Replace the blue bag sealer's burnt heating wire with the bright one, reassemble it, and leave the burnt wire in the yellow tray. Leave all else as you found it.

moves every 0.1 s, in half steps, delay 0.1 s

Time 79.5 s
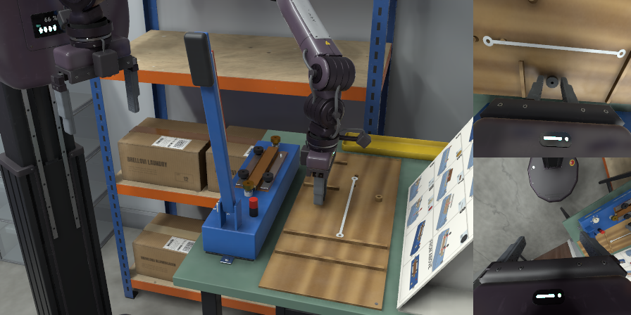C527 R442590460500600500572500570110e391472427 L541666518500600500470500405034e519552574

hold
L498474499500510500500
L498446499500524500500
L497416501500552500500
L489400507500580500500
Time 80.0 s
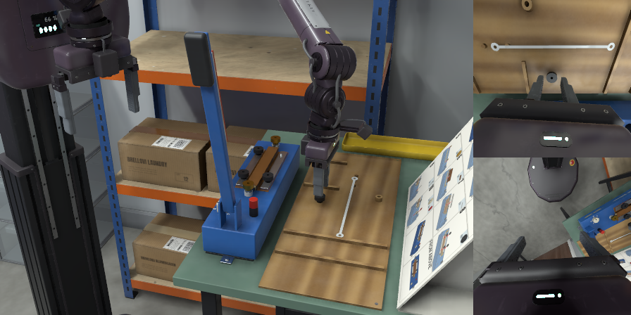C527 R442590460500600500572500570110e391472427 L541658518500600500456500410034e518549576

L470410524500596500500
L446434545500604500500
L424464562500604500500
L411488573502598501500
L404498578502596501500e440454560
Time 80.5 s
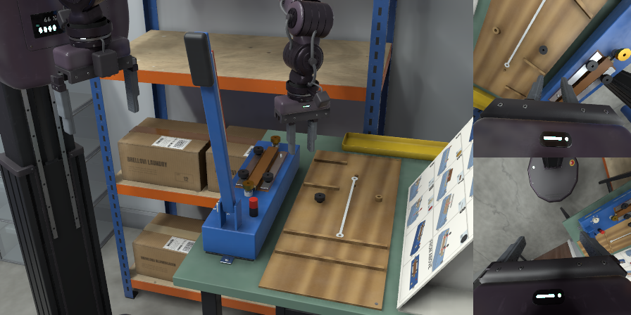C527 R442590461500600500572500570110e391472427 L528641530500600500402500482034e510538590

L407502576500596500500e438456552
L422518563500594500500e452464535
L440534548499586502500
L466538527499558502500
L489532507500528500479
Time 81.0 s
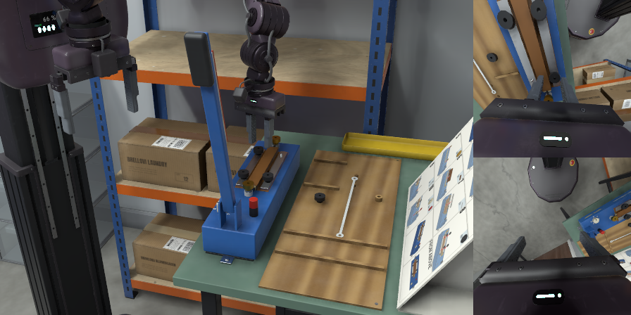C527 R441590461500600500572500570110e391472427 L508646547500600500422500562034e496527602

L497518501500510500500
L497506501
L497498501500500500500
hold
hold
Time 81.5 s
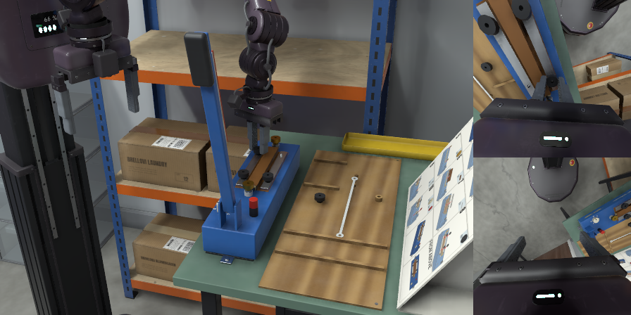C527 R442590460500600500572500570110e391472427 L508649547500600500427500568022e498528601

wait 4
L497496498
hold
hold
L497496498500450500500
L497496498500400500500
L498496496500386500500
L498496496500384500500e494506506
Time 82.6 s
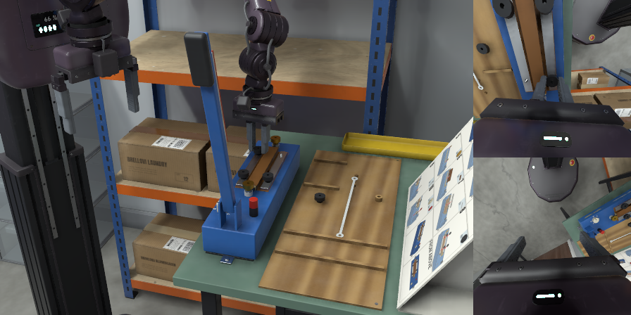C527 R442590461500600500572500570110e391472427 L508649547500600500407500536022e498528601

L498496496500384500500
L499496497501384498500
L499496497501384498500
L499496497498384499500
L499496497499384497500e495506504
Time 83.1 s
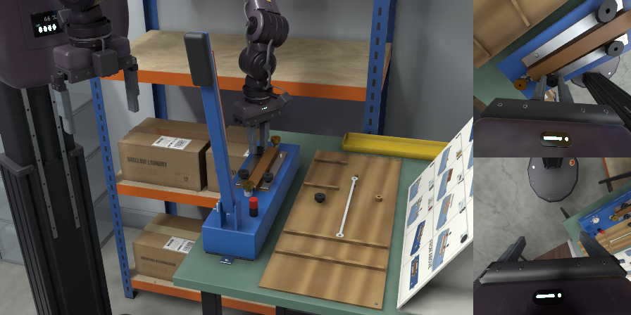C527 R442590461500600500572500570110e391472427 L507649547500600500427500432022e498529601

L499496497501384498500
L499496497500384500500
L499496497501384498500
L498496499501384498500e492504507
L498496499501384498500
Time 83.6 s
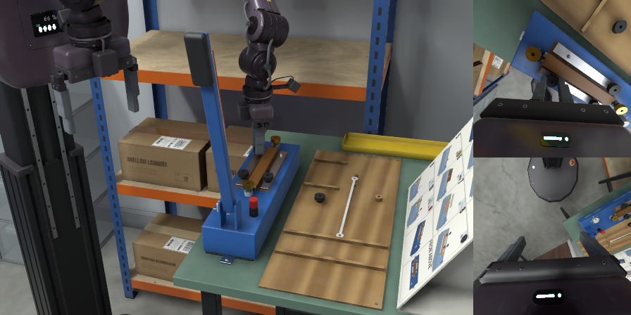C527 R442590461500600500572500570110e391472427 L507649547500600500530500404022e497530601

L498496499500384500500
L498496499500384500500
L498496499501382498500e495506504
L498496499501382498500
L498496499500384500500
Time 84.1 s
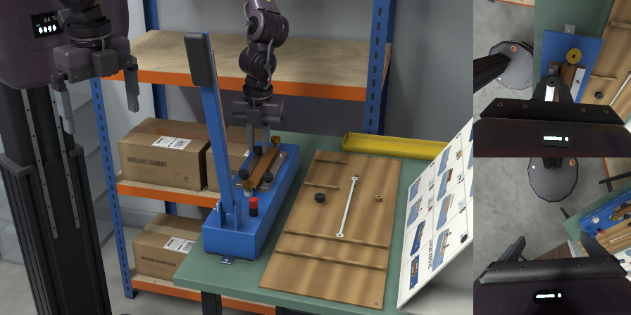C527 R442590460500600500572500570110e391472427 L507649547500600500599500486022e496531602

L498496499498384499500
L498496499498384499500e492506507
L498496499500384500500
L498496499500382500500
L497496498501388498511
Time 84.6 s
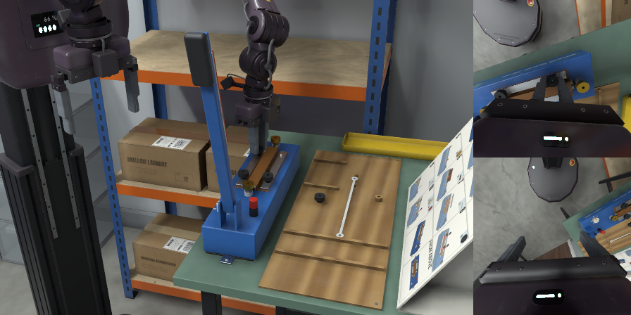C527 R442590461500600500572500570110e391472427 L508649547499600500556500583022e495532603

L497496498501406498500e495508504
L497496498500436500500
L497496498500490500500
L496500502500544500500
L496500502500582500500
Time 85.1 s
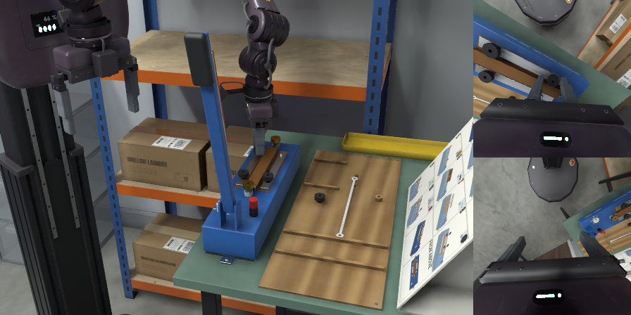C527 R442590460500600500572500570110e391472427 L508649547500600500492500600033e494533604

L497498501500606500500
L497498501500616500500e504498498
L497498501500616500500
L497498501500616500500
L498498499500616500500
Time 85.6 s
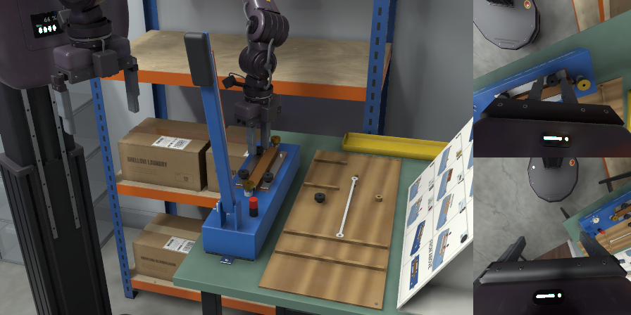C527 R442590461500600500572500570110e391472427 L508649547500600500578500562033e495532603

L498500499500616500500e503502499
L497500501500614500500
L499498502498616499500
L496498502500616500500
L496498500501616498500
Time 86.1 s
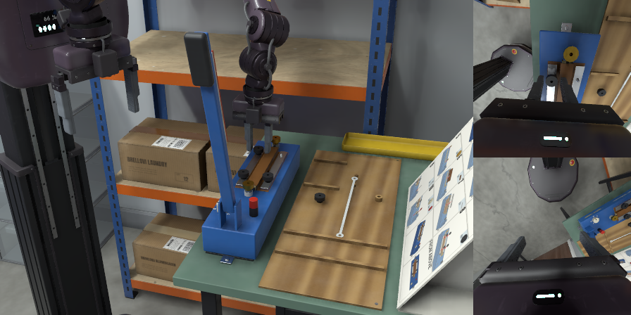C527 R442590460500600500572500570110e391472427 L508649547499600500590500457033e496531602

L497498498500616500500e504500498
L498498499500616500500
L500498500498616499500
L497498501498616499500
L497498501500616500500e500500500
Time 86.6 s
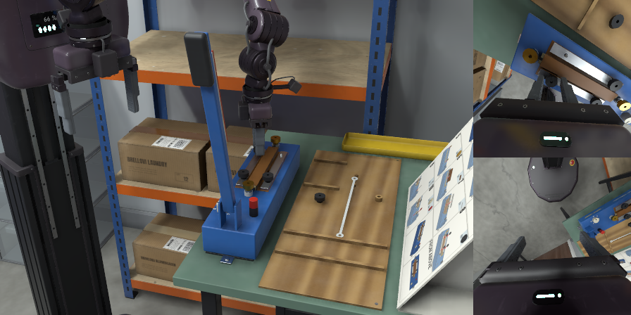C527 R442590460500600500572500570110e391472427 L508649547500600500500500400033e497529602

L497498501500616500500
L497498501500616500500
L497498501500616500500
L497500501500616500500
L497500501500616500500e503502499
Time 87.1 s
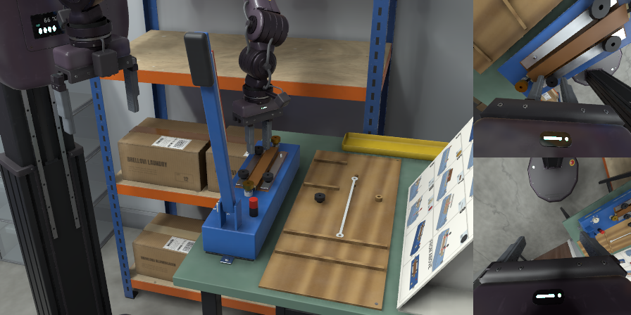C527 R442590460500600500572500570110e390472427 L508649547500600500410500457033e498528601

L498498499498616499480
L498498499498614499500
L496498500500608500500
L497498498500566500500
L497498501500522500500
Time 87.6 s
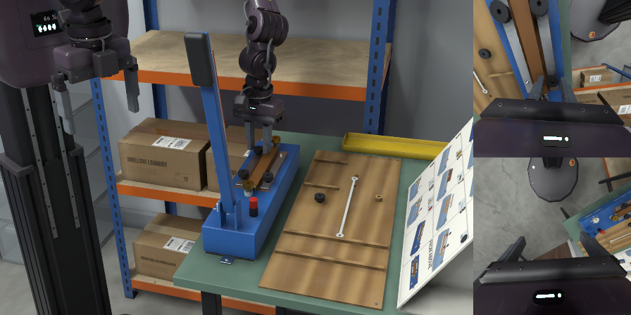C527 R442590461500600500572500570110e391472427 L508649547500600500420500560025e498527600

hold
hold
hold
hold
L500498500501450498500
L500498500501400498500e495508504
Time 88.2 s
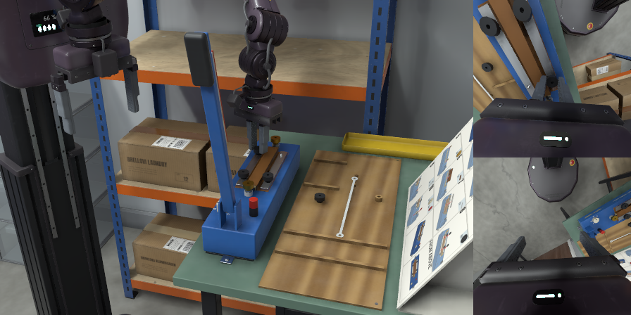C527 R442590460500600500572500570110e391472427 L507649547500600500423500564023e498527600

L500498500500384500500
L500498500500382500500
L499498502500382500500
L499498502500384500500
L497498501501384498500e494508506
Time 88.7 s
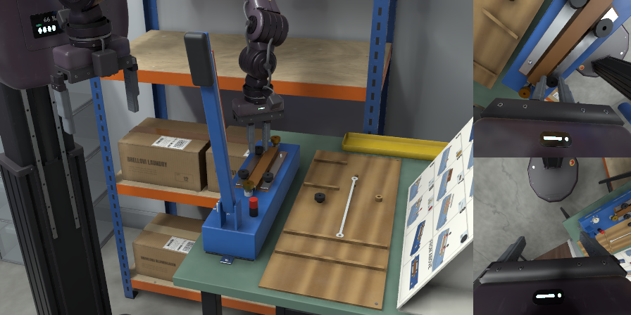C527 R442590460500600500572500570110e391472427 L508649547500600500409500459023e498528601

L497498501501384498500
L497498501500384500500
L497498501500384500500
L497498501500384500500
L496498500500384500500e495508504
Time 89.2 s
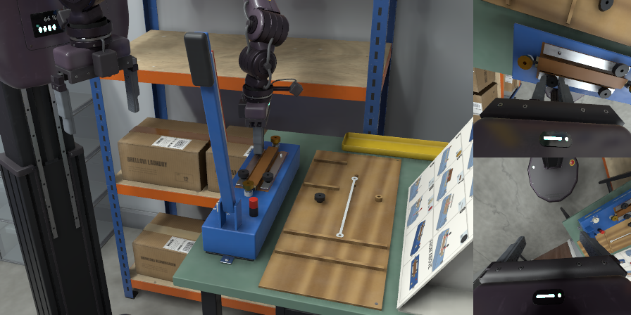C527 R442590460500600500572500570110e391472427 L508649547500600500497500400023e497529602

L497498498500382500500
L497498498500384500500
L497498498500384500500
L498498499500384500500
L498498499500384500500e495508504
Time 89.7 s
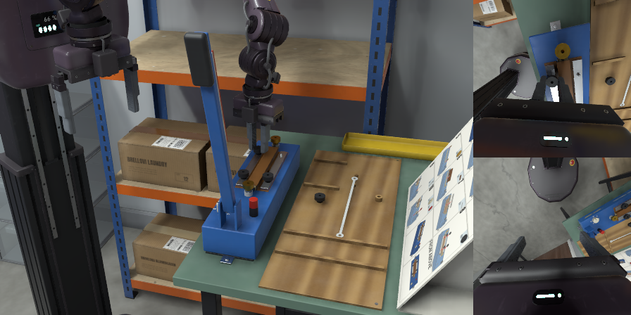C527 R442590461500600500572500570110e391472427 L508649547500600500589500454022e496530602

L498498499500384500500
L499498497500384500500
L499498497500384500500
L499498497500384500500e495508504
L499498497499382497500
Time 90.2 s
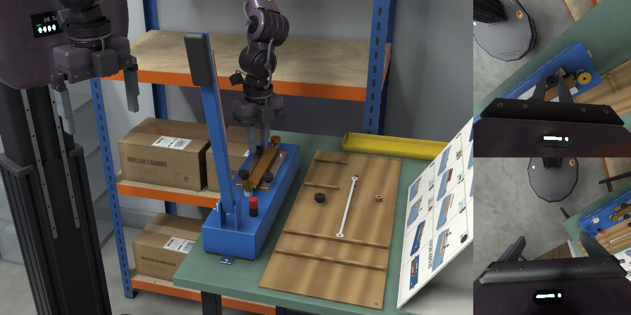C527 R442590461500600500572500570110e391472427 L507649547499600500580501560022e495531603

L499498497499384497500
L501498498500388500511
L501498498500406500500
L500498500501436498500e495508504
L500498500499490497500
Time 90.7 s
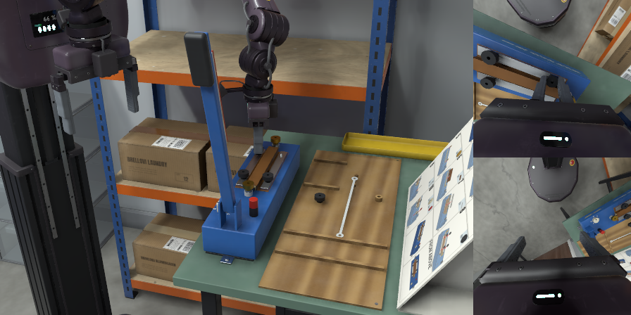C527 R442590460500600500572500570110e391472427 L507649547499600500494500600024e494532604

L497500501500542500500
L495500501500582500500
L497498501500606500500
L497498501500614500500
L498498499500616500500e504500498
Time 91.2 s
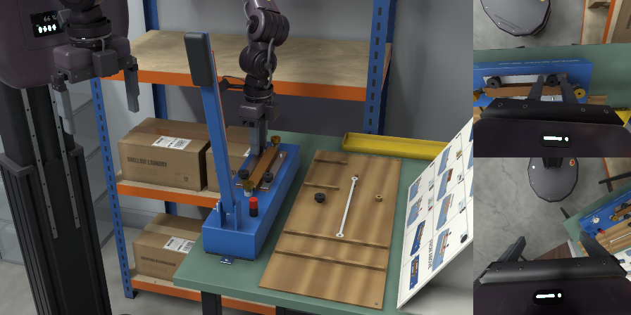C527 R442590460500600500572500570110e391472427 L508649547499600500552500585033e495532603

L498498499500618500500
L498498499500616500500
L496498500500616500500
L497498501498616499500e500498500
L497498501498616499500
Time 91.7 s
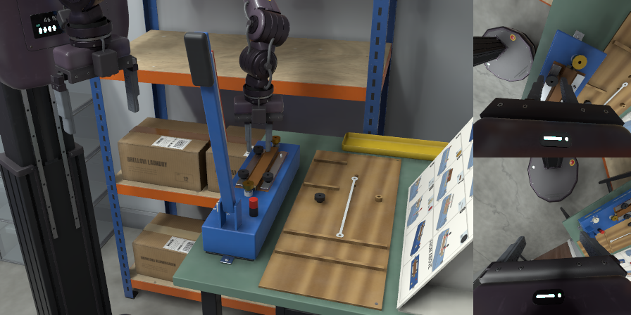C527 R442590460500600500572500570110e391472427 L508649547499600500599501489033e496531602

L497498501501616498500
L497498501501616498500
L498498499500616500500e504500498
L497500501500616500500
L497500501500616500500
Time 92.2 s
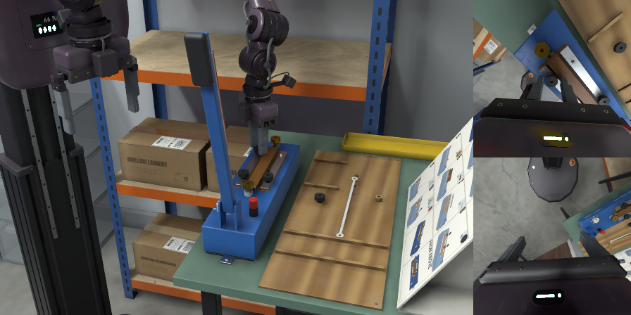C527 R442590460500600500572500570110e391472427 L508649547500600500533500406033e496530602

L497498501500616500500
L498498499500616500500e499500502
L498498499500616500500
L498498499500616500500
L497498501500616500500
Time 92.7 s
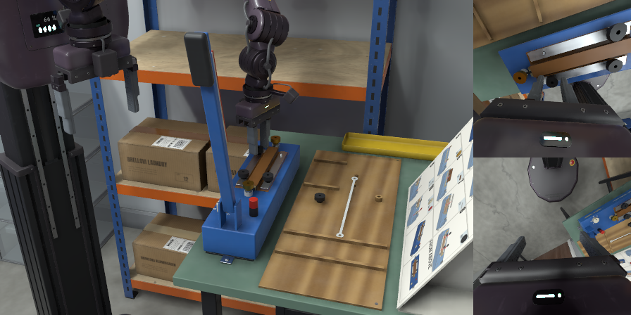C527 R442590461500600500572500570110e391472427 L508649547500600500429500429033e497529602

L497498501498616499500
L497498501500616500500e500500500
L497498501500616500480
L498498499500616500500
L497500501500608500500
